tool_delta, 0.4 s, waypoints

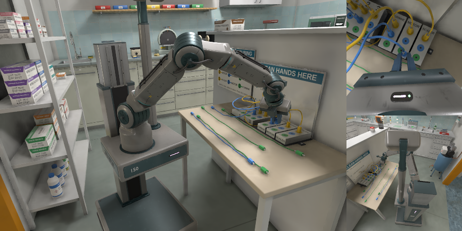R 447 390 861, 37 85 38, 74 -2 -67, 14. Base. Camera 1193, -2 37 93, 100 5 0

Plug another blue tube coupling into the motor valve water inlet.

R533505537495515510486 B500500500
